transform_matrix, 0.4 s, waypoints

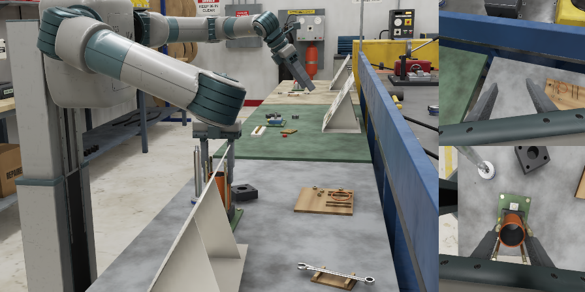R 396 -27 131, 0 -1 -100, 100 -4 0, 57. L 628 439 333, 54 19 -82, 34 -94 0, 68. Base. Camera 676 -1420 561, -19 95 -23, 98 19 -3
right matrix: 0.038 0.999 0.000 0.396 0.999 -0.038 -0.006 -0.027 -0.006 0.000 -1.000 0.131; gripper: 0.057
left matrix: 0.772 0.342 0.536 0.628 0.283 -0.940 0.192 0.439 0.569 0.004 -0.822 0.333; gripper: 0.068
base: 0.000 0.000 0.000

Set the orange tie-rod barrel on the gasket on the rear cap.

right matrix: 0.029 1.000 -0.001 0.397 1.000 -0.029 -0.006 -0.027 -0.006 0.000 -1.000 0.130; gripper: 0.070
left matrix: 0.772 0.342 0.537 0.628 0.283 -0.940 0.192 0.439 0.570 0.004 -0.822 0.333
